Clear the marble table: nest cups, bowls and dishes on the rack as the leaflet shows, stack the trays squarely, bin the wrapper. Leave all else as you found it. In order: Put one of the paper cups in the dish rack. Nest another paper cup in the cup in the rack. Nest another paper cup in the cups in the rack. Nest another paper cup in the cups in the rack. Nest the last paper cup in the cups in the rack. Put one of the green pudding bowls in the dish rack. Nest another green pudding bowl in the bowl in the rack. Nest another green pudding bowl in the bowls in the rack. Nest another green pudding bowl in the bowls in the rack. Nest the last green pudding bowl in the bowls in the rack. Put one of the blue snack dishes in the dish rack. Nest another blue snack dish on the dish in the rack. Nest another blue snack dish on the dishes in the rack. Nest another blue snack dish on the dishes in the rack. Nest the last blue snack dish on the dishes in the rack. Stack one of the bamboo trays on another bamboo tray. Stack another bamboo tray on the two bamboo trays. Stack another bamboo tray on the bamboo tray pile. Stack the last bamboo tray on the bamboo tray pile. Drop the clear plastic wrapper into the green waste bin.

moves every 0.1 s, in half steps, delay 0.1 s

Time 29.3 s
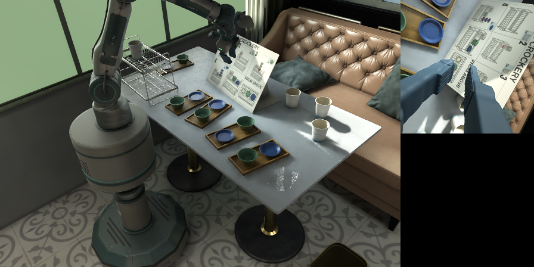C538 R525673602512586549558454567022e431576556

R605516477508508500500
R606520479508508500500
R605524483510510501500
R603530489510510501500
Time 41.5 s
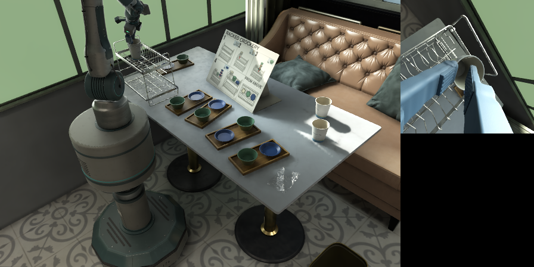C538 R393675680471582550530458586017e396570570

R578474440493506494500
R591486431492506493500
R594492428492506491500
R594498430492506491500
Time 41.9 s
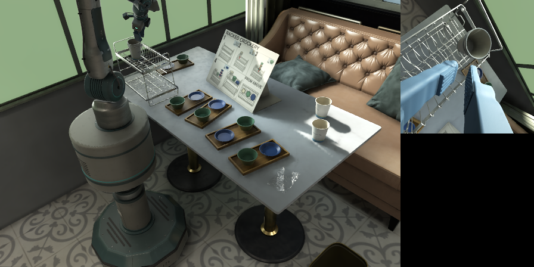C538 R411668667477585547532461586017e395568561

R594502428492506491505
R594504430492506491500
R594504430493506490500
R594506430493506490500
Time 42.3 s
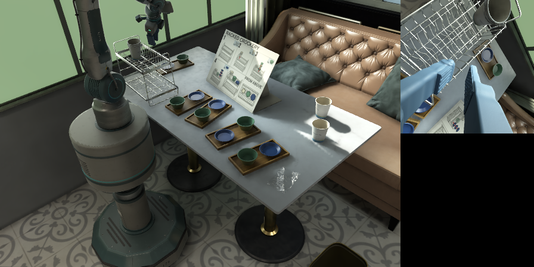C538 R431669653483588544533463587022e395568555

R594506430492506491500
R594508430492506491500
R596510430493506490500
R594512430493506490500
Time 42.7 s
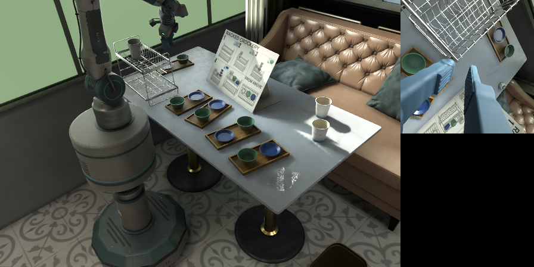C538 R451670639490591541535465587022e396568554

R594512430493506490500
R596514430493506490500
R595514432495506490500
R593516431495506490500
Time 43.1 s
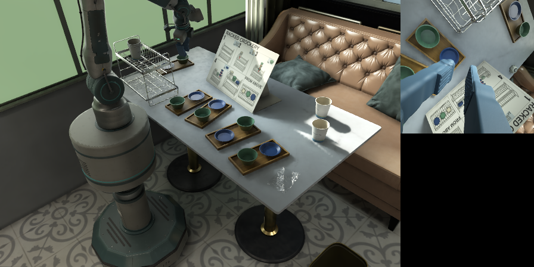C538 R471673625498593537536466587022e401568556

R593516431493508490500
R593516431493508490500
R595516432495506490500
R593518431495506490500
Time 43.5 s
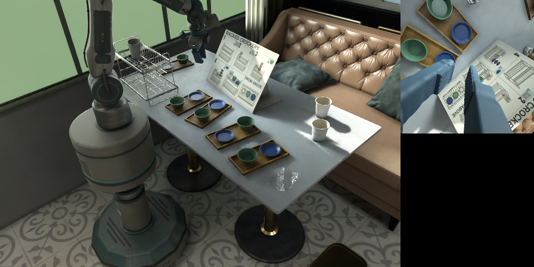C538 R491677611505594534539467586022e410570557

R593518433495506490500
R593520433495506490500
R593520433495508490500
R593520433495508488500
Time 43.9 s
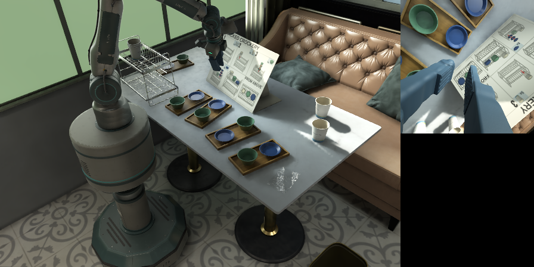C538 R511681597512594531540467585022e422573557

R593520433495506488500
R593522433495506488500
R593524433495506490500
R592524435497506491500
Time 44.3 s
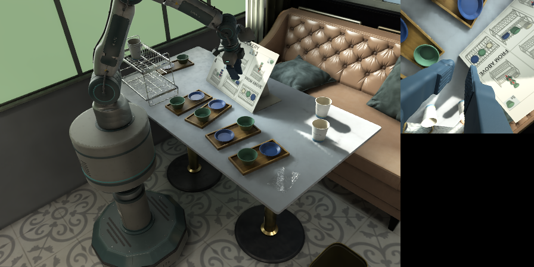C538 R528685584519594528542467585022e434577555

R592524435497508489500
R592524435495508488500
R592524435495506488500
R592526435497506489500
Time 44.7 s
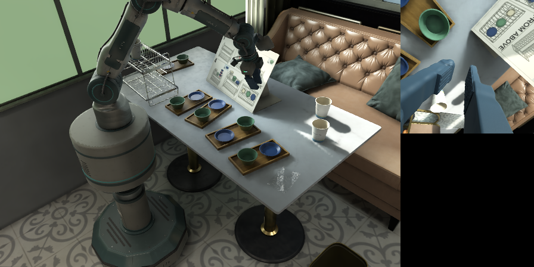C538 R551691569527593524544466583022e448585551

R590528437497506489500
R590528437497506489500
R591528437497508489500
R591528437498508487500
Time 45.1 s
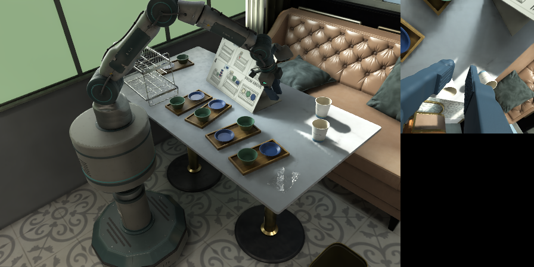C538 R570696555534592521545465582022e461595546

R590530437498506487500
R589532439497506489500
R589534439497506489500
R588538441498506487500
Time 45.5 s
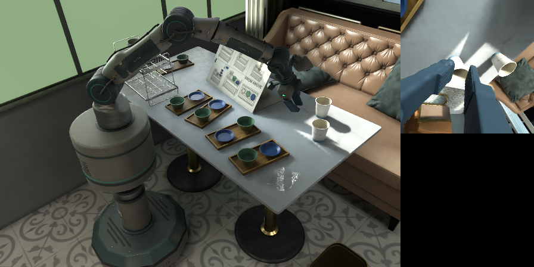C538 R587702544540590518546463581022e473610540

R583540443500506487500
R565538457499506489500
R542532471
R519518487
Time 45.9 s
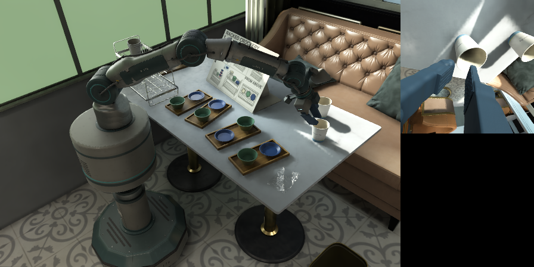C538 R605712531547587515547461579022e483629535

R503506497499500496500
hold
hold
hold
